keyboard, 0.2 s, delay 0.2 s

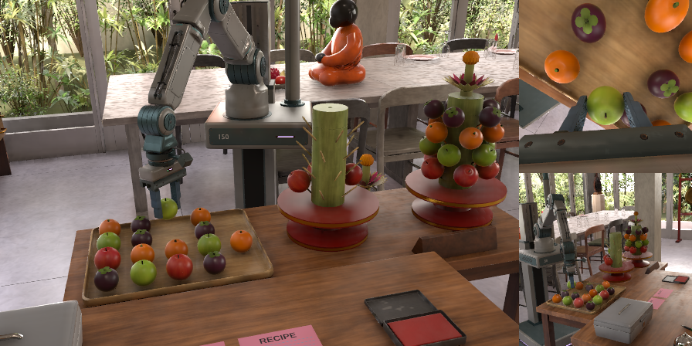R -240 522 1105, 2 100 -1, -57 0 -82, 52. Base. Camera 590, -1 37 93, 100 2 0

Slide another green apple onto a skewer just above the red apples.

> d37 r27 w13 k3 e1 l6 x5
